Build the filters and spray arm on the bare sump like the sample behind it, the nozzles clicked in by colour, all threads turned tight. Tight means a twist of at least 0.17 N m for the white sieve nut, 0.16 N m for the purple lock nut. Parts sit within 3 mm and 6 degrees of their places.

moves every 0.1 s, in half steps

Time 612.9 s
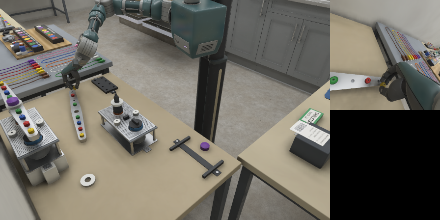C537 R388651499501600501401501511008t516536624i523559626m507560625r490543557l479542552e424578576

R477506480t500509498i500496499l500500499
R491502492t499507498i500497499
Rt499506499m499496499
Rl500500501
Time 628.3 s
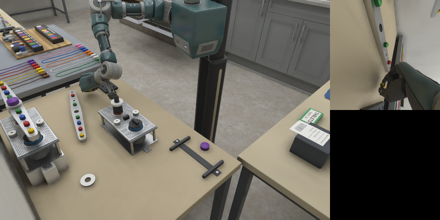C537 R408656499478570568405501468003t516533624i515560626m506544568r490541561l478540555e425575542

hold
hold
hold
R502504499e500500497
R502508499e500500497
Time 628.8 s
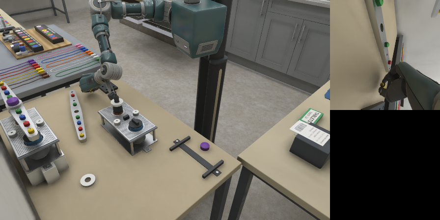C537 R408656499478570567405501468003t516533624i515560626m506544568r490541561l478540555e425575542

R503510500e500504497
R503508500e500506497
R503506500
R502506499
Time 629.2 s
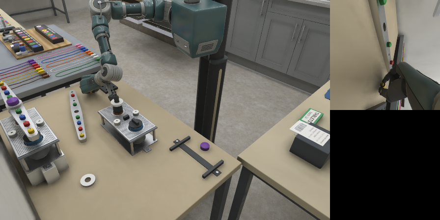C537 R408658499478570567405501468003t516533624i515560626m506544568r490541561l478540555e426576541

hold
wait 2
Rt500502499i500497499
Rt500499500i500499500
Ri500501500
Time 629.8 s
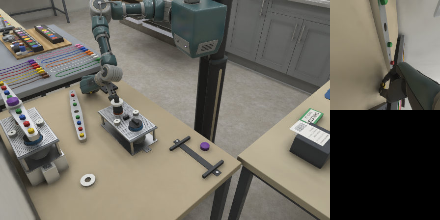C537 R407659499478570567405501468005t516532624i515560626m506544568r490541561l478540555e426576541

Rt500499500i500502500
Rt500498500i500503500
Rt500497500i499504500
Rt500495500i499507500m500500502r500500502l500500502
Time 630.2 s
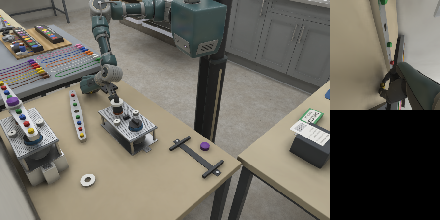C537 R408659499478570567405501468008t516530624i515562626m506544568r490541561l478540555e426576541

Rt500497500i499507500m500499503r500499503l500499502
Ri500503500m500499504r500498503l501499503
Rm500499503r500499503l501499503
Ri500498500m500500502
Rm500501502r500500502
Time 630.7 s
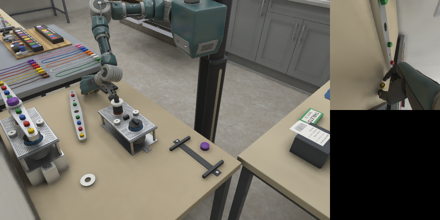C537 R408659499478570567405501468013t515527624i515568626m506542572r490540565l479539559e426576541

Rr500500501
Rm500501502
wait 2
R501494502486500496500
R501490504471500492500
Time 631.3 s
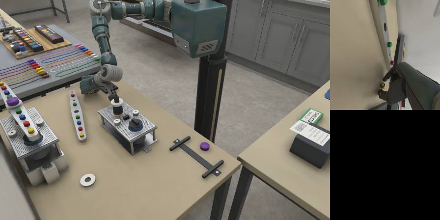C537 R408659499478573565405501468013t515527624i515567626m506544574r490540566l479539559e425576543

R501490507465502492500
R501490507465502492500
R501492504464502490500
R501492504466502489500e496496569
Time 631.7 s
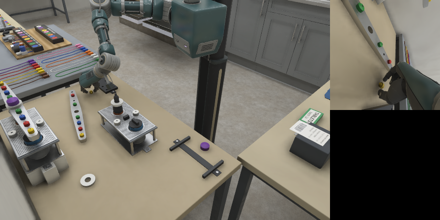C537 R407657499483586548405499469013t515527624i515567626m506544574r490540566l479539559e423575557

R501496504466502489500e500498567
R499496506464504490500
R501498507464504490500
R501498507466502489500
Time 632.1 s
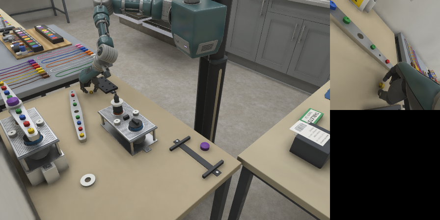C537 R407657500492597521404499471013t515527624i515567626m506544574r490540566l479539559e423575572

R501498507467502491500
R501498507465502492500
R502500506464502490500
R501502507464502490500e520516566
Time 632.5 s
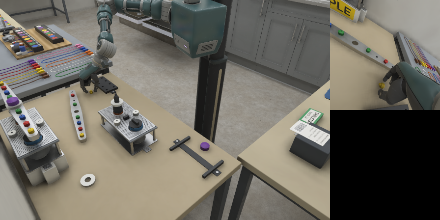C537 R407657500499600497404499473013t515527624i515567626m506544574r490540566l479539559e426579587

R499500506464502490500
R499500506464502490500
R502502506466502489500
R502502506466502489500
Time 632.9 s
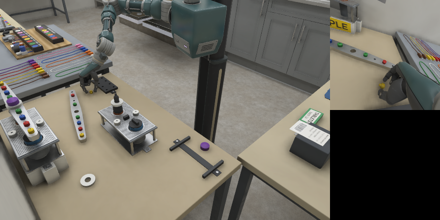C537 R407657501507596472403499474013t515527624i515567626m506544574r490540566l479539559e431583599

R501502504464502490500
R499504506465502492500
R501504507465502492500
R502504506464504490500
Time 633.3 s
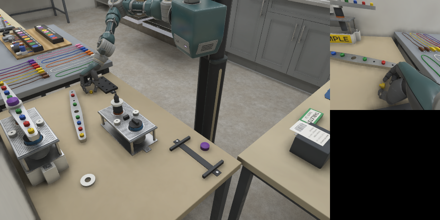C537 R407657501512585449403499475013t515527624i515567626m506544574r490540566l479539559e436588609

R501504504464504490500
R501504504467502491500
R502502503479500493500
hold
